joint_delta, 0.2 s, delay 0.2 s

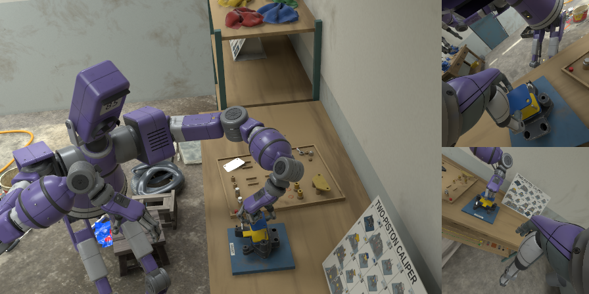R joints 130 42 -65 111 -88 81 -156, 482 -55 1089, 0 1 -100, 67 74 0, 96, tips 15 -12 123, 21 106 124, 4 106 125, -13 107 122. L joints -42 128 68 64 136 -95 -108, 525 319 938, 4 2 -100, 46 88 4, 30, tips 15 -16 109, 16 -78 110, 6 -45 63, -10 -43 56. Torso joints 344. Base. Camera 1479 -371 2014, -71 43 -55, 56 83 -7

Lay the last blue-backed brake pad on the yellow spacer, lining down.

L482508496495493510473485t502491498i501508498m500500500r500500500 B500500500
